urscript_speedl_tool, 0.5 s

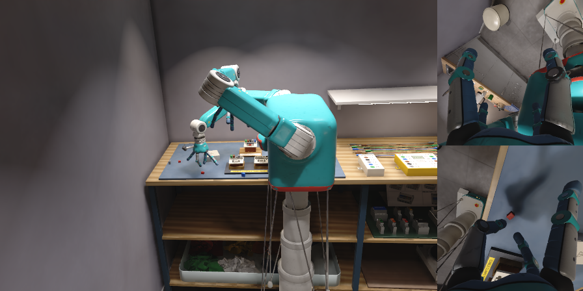R -146 788 1730, 1 100 0, 50 0 87, 21, tips 0 -17 123, 95 0 110, 0 17 123, -96 0 109. L 16 438 1315, -6 87 -49, 10 50 86, 126, tips 0 73 123, 73 0 123, 0 -73 123, -73 0 123. Base. Camera 864, -3 37 93, 100 7 0

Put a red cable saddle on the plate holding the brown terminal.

speedl(in_tool([0.004, -0.002, 0.023, 0.01, 0.01, 0.01]), a=5) # right
rq_move(212) # right
set_thumb([0.000, 0.000, 0.000]) # right
set_index([0.000, 0.000, 0.000]) # right
set_middle([0.000, 0.000, 0.000]) # right
set_ring([0.000, 0.000, 0.000]) # right
speedl(in_tool([0.000, 0.000, 0.000, 0.00, 0.00, 0.00]), a=5) # left
rq_move(0) # left
set_thumb([0.000, 0.000, 0.000]) # left
set_index([0.000, 0.000, 0.000]) # left
set_middle([0.000, 0.000, 0.000]) # left
set_ring([0.000, 0.000, 0.000]) # left
set_base([0.000, 0.000, 0.000])
